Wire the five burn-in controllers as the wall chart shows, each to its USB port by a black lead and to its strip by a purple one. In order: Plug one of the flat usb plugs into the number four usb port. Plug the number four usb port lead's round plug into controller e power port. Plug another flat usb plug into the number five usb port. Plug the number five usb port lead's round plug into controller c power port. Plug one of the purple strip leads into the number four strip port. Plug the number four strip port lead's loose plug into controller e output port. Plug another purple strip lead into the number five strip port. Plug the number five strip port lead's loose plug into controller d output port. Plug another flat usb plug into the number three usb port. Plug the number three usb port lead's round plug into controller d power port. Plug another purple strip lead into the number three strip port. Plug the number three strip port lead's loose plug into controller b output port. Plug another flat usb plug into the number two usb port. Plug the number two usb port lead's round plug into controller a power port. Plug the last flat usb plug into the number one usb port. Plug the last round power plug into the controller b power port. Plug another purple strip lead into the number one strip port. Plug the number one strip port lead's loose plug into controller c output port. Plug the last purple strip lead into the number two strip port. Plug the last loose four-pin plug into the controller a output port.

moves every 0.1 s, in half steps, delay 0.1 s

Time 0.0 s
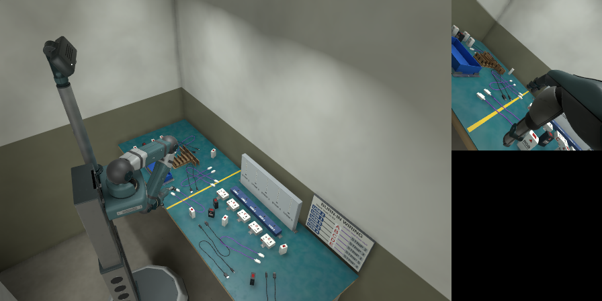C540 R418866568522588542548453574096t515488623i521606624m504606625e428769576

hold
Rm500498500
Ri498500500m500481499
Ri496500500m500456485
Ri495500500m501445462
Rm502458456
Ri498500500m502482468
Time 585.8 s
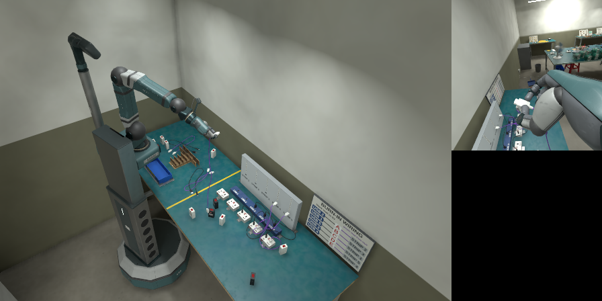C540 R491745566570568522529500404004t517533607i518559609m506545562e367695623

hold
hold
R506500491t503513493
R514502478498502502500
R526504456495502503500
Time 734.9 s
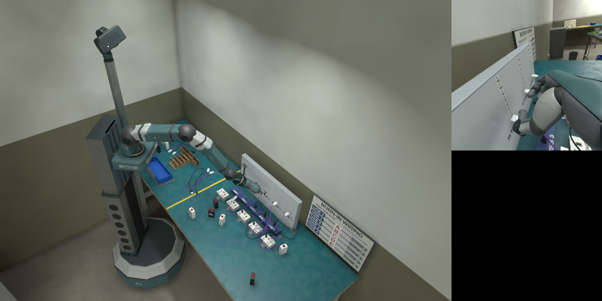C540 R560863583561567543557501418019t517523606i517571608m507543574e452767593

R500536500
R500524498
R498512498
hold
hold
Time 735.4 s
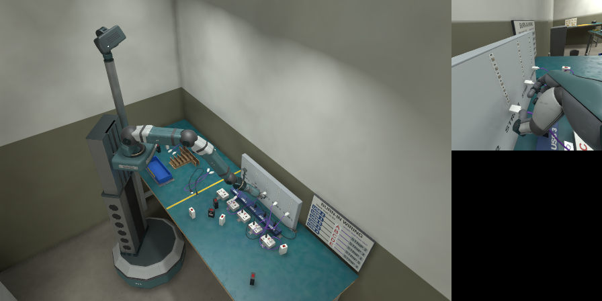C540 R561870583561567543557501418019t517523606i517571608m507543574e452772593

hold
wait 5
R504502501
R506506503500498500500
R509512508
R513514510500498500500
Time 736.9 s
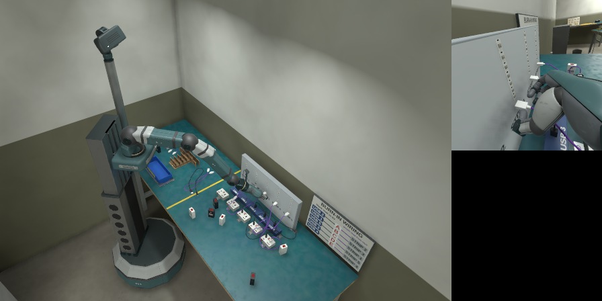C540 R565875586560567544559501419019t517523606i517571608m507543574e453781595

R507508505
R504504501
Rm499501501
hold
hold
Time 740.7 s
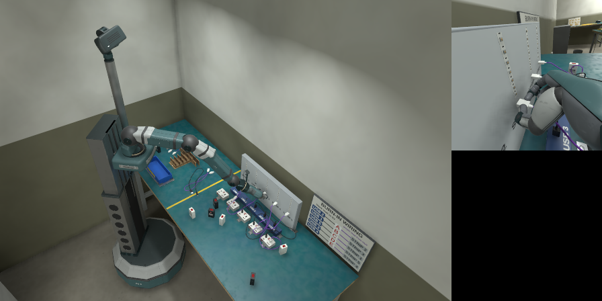C540 R565877586560567544559500419004t520533608i518558609m506545563e453782594

R482500485500502500500t501527479
R484498487
R487500494500502500500
R490500496
R491500494
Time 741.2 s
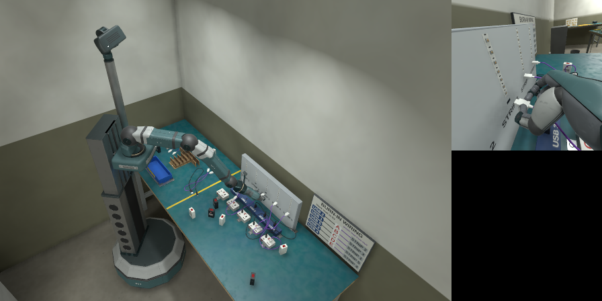C540 R561877583561567543558500418004t520533608i518558609m506545563e453779593

hold
hold
hold
hold
R495496495498498502500
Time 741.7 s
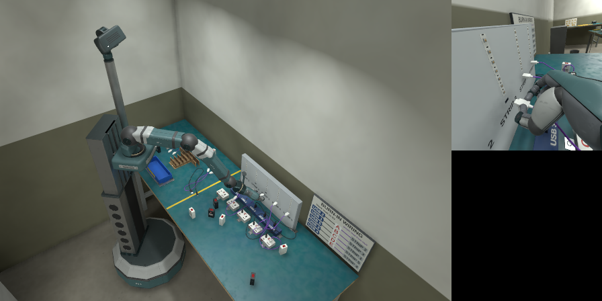C540 R560877582561567543557500418004t520533608i518558609m506545563e453778593

R489492492493496503500
R480486485487494504500
R471480479483492507500
R463464478481492507500
R459450481483492505500
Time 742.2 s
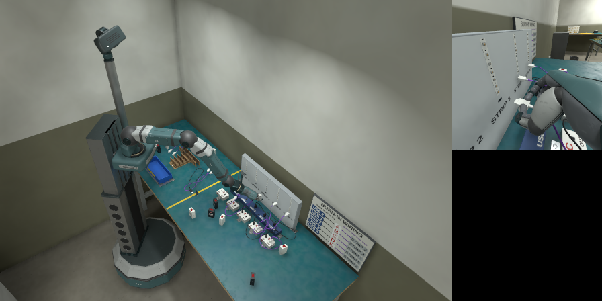C540 R555873579556573538561494421004t520533608i518558609m506545563e452772591

R453432488491498503500
R452420494500502502500
R452410498504504499500
R451406500506506499500
R451402502509508497500
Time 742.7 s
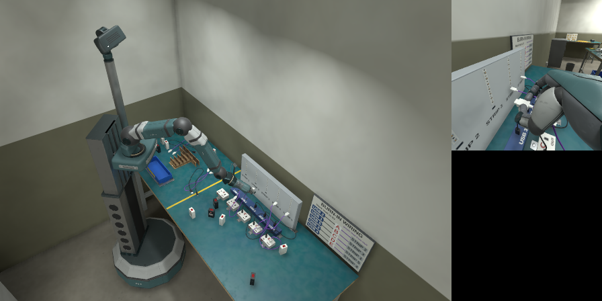C540 R542851576556575535561491421004t520533608i518558609m506545563e444744590

R451402504509508497500
R451402504509506497500
R455400505508506499500
R463398504506506499500
R471398503504504499500
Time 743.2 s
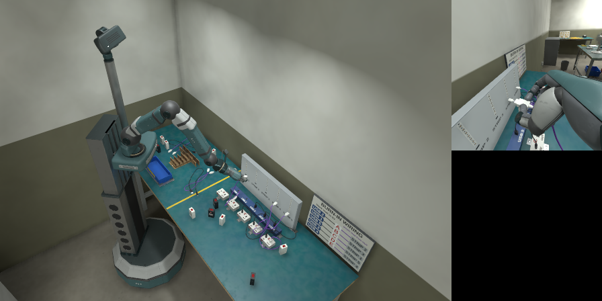C540 R530825576560571536556495417004t520533608i518558609m506545563e429721593

R481394503t499527479
R491392503
R498390502500498502500
R500390502498498502500
R502390502498498502500
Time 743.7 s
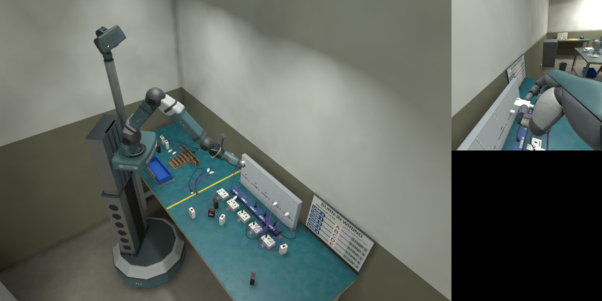C540 R527797576560571536555495417004t517533608i518559610m506545563e412707597

R502390500498498502500t502526480i506473476
R502392500498498502500
R502392500498498502500
R500400502498498502500
R500406502498498500500
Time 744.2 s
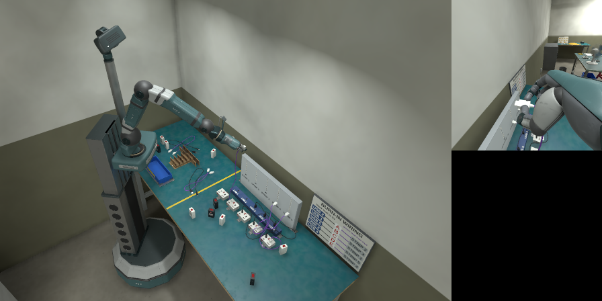C540 R527769577559573536557494418004t517533607i519559610m506545563e399701600

R500416500
R500422498
R497432491500502500500
R491442480500504500500
R480456460500508500500
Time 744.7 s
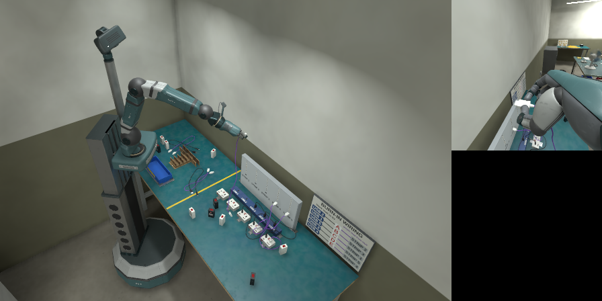C540 R526750575559573535556494417004t517533607i519559610m506545563e393698601

R469470442500512500500
R458484422500516500500
R450494413500518500500
R442498407500518500500
R436500406500520502500
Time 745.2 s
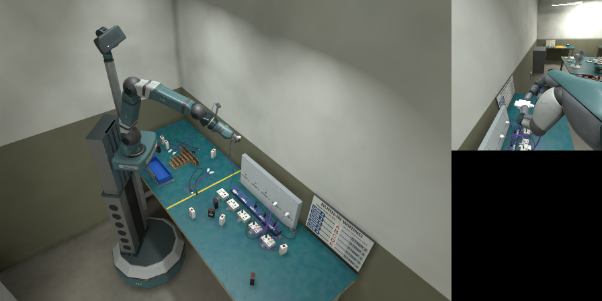C540 R515746555564572526544494410004t517533607i519559610m506545563e386697600

R434498410500520502500
R430500411498520500500
R425500413498520500500
R423500416500522500500
R420498420500522502500
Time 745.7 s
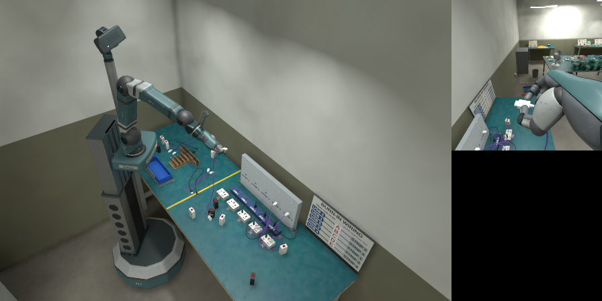C540 R497745533568572514527494404004t517533607i519559610m506545563e379696601

R415500423500522502500
R413498427500522502500
R410500428500522500500
R408500432500522500500
R405500438500522502500
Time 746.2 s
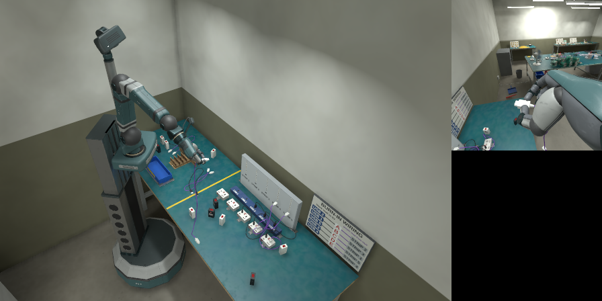C540 R475745515569572501507494400004t517533607i519559610m506545563e372695604

R402498441500522502500
R398498445500524502500
R397500450500524500500t504526480i506473476
R396500454500522500500
R405500462500520502500
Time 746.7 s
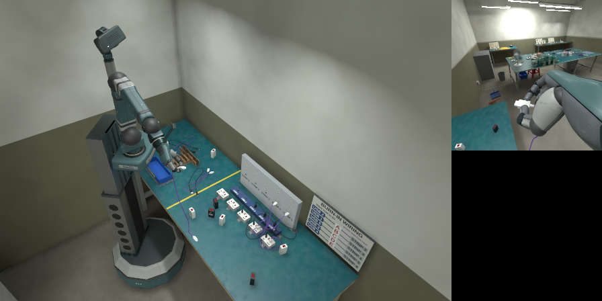C540 R450745502568572487487494401004t517533607i519559610m506545563e367695610

R418498470500518502500
R438500480500514502500
R460500487
R479500492500504500500
R490500496500502500500
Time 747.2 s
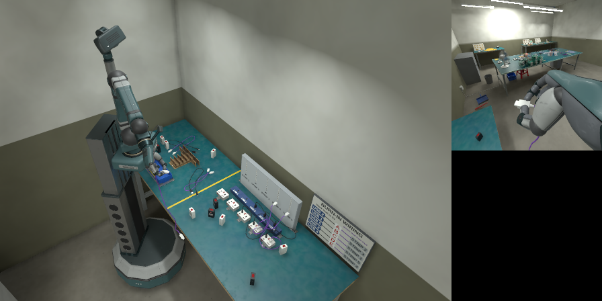C540 R436744497566573480477494403004t517533607i518559610m506545563e366695613

R496500497
hold
hold
hold
hold
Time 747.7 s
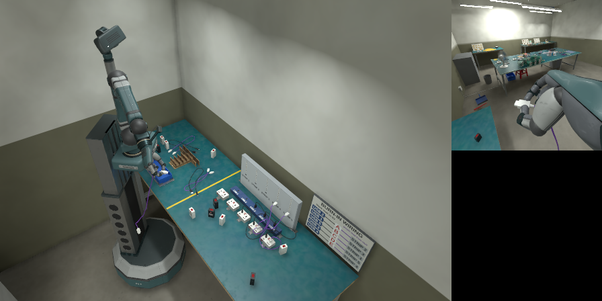C540 R436744497566573480477494403004t517533607i518559610m506545563e366695613

B500500501
B501500508
B503500518
B505500529
B506500539
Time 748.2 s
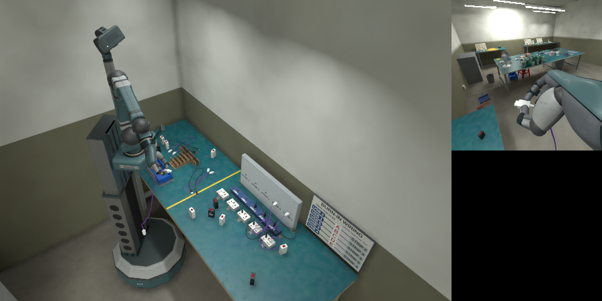C540 R443744501567573483482494402004t517533607i518559610m506545563e367695614

R502500500 B508500548
B509500557
R502500502 B510501563
B511501570
B512501574
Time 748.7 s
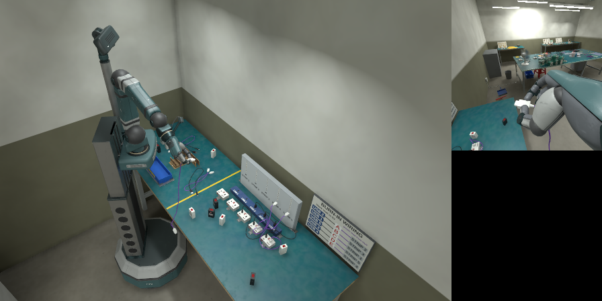C540 R470745524569573498504494400004t517533607i518559610m506545563e371695617

B512501577
B512501580
R500500502 B512501581
B511501579
B511501576
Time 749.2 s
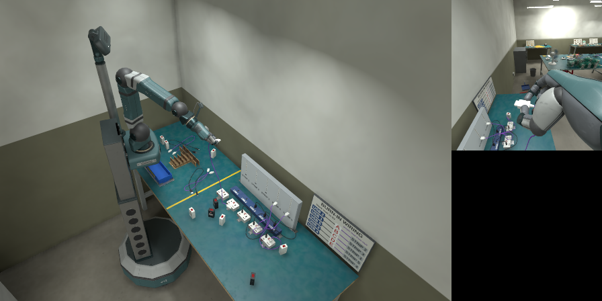C540 R497745561566573518533494406004t517533607i518559610m506545563e375695621

B510501572
B509501566
B508501559
R500500498 B507501551
B505501540
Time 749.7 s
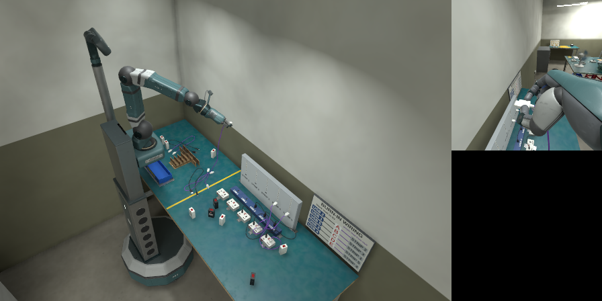C540 R509745594560573533553494415004t517533607i518559610m506545563e377695626

B504501530
B502501520
R498498500t505526480
R498500498
hold
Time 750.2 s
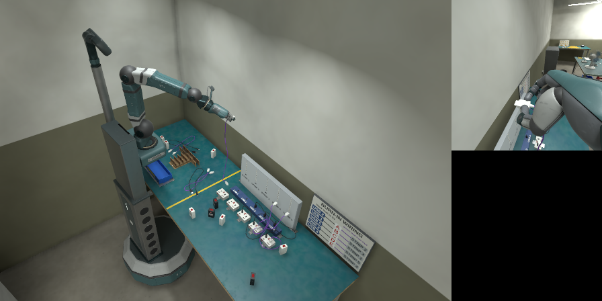C540 R511745603559573536558494419004t518533608i518559610m506545563e377695627

hold
hold
hold
hold
B500500500
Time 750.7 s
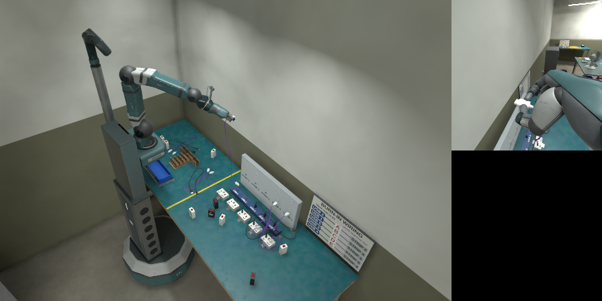C540 R511745603558573536558494419004t519533608i518559610m506545563e377695627

hold
hold
hold
hold
hold
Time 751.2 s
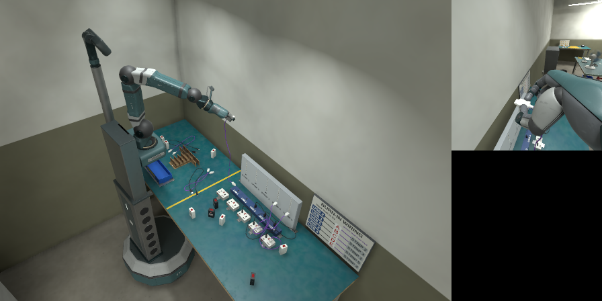C540 R511745603558573536558494419004t519533608i518559610m506545563e377695627

hold
hold
hold
hold
hold
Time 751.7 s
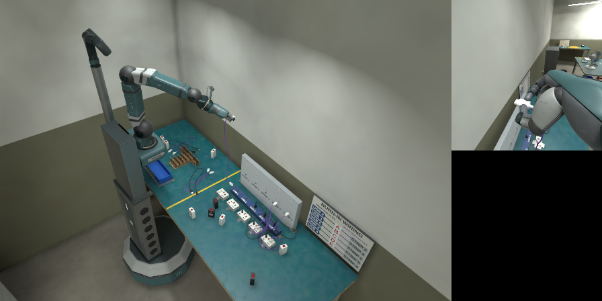C540 R511745603558573536558494419004t519533608i518559610m506545563e377695627

hold
hold
hold
hold
hold
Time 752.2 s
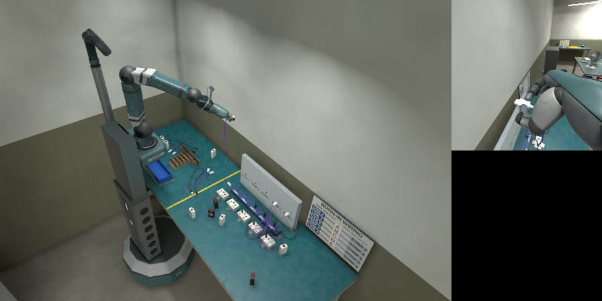C540 R511745603558573536558494419004t519533608i518559610m506545563e377695627

hold
hold
hold
R504500488500502500500
R510502475500504500500
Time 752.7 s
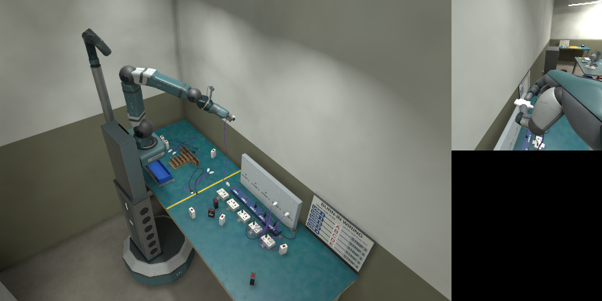C540 R511745602559573536557494418004t519533608i518559610m506545563e378695627

R518502454500508500500
R525504435500512500500
R527504413500516500500
R527504399500518500500
R524504392500520500500
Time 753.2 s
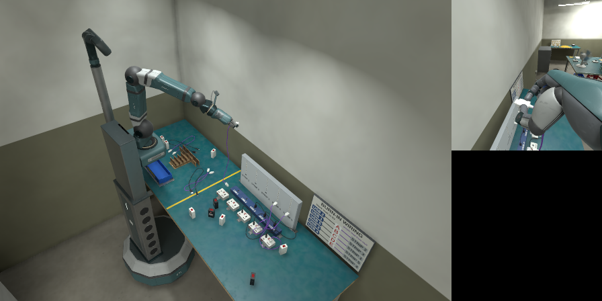C540 R518746584562573529548494412004t519533608i518558610m506545563e388695623

R520506390500520498500
R515506387500520498500
R509504386500520500500
R503504385498518500500
R499504386498518500500
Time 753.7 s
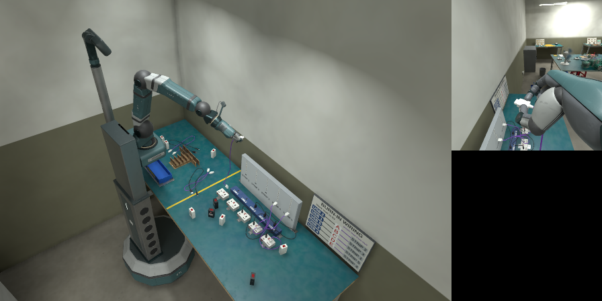C540 R522747556566573519533495406004t519533608i518558610m506545563e400697616

R495504386500518498500
R491504385500518498500
R486504386498518498500
R482504388498518500500
R478504389500518500500
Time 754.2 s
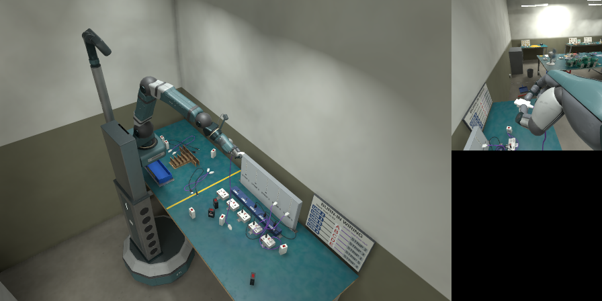C540 R520748527568572508518495402004t519533608i518558610m506545563e408701605

R474504390500518500500
R471506392498516498500
R470506400498516500500
R471510416500514500500
R476514437500510500500
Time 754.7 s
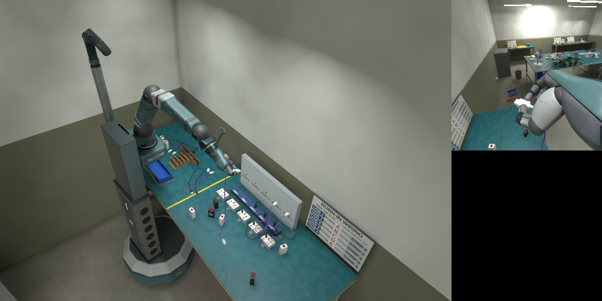C540 R514750503569572500505495400004t519533608i518558610m506545563e412705596

R484518461498506500500
R491522480
R493526491500502500500
R496532497
R500538500
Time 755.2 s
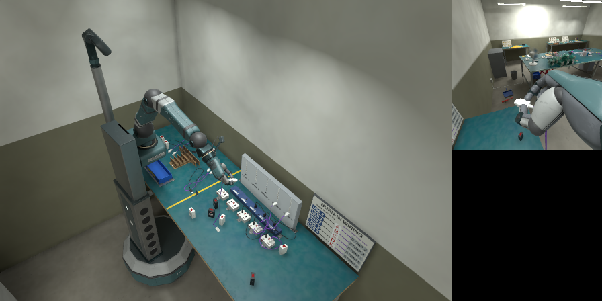C540 R511756495569572497501495400004t519533608i518558610m506545563e414708591

R502550502
R503566507t501526480
R506582511500498500500
R513592518500496500500
R520594526500494500500
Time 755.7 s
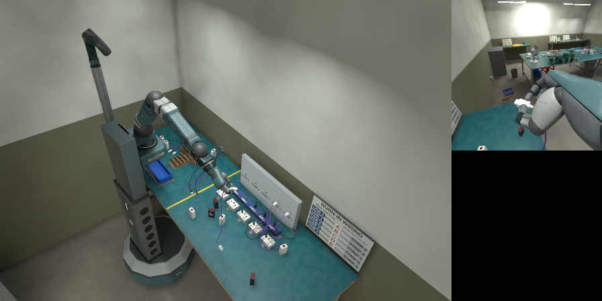C540 R513775498569572498503495400004t519533608i518559610m506545563e417711588

R533582536500492500500
R545566548500490500500
R557548562500486500500
R565536574498484500500
R568530580498482502500
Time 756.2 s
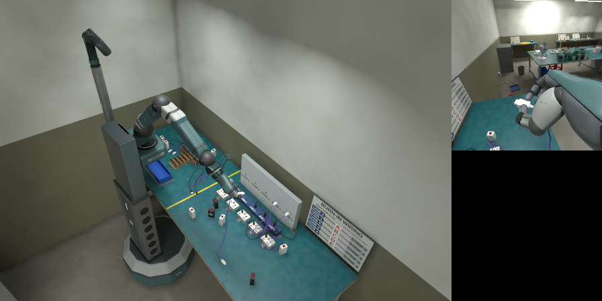C540 R525791511569573505513494401004t519533608i518559610m506545563e425715588

R567526584500482502500
R565526586500482502500
R562526589500482500500
R560526591500482500500
R558528593500482500500
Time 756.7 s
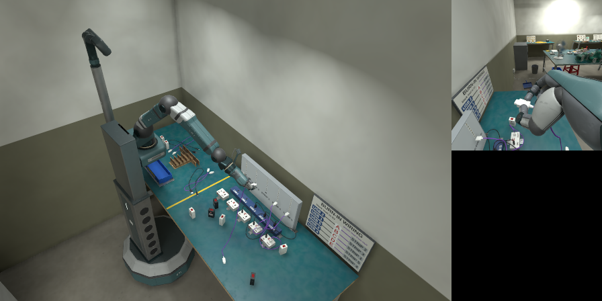C540 R542798533566573515529494404004t519533608i518559610m506545563e433718593

R555526594500482502500
R551526596500482500500
R547528597498482500500
R543532594498482500500
R540542588500484502500
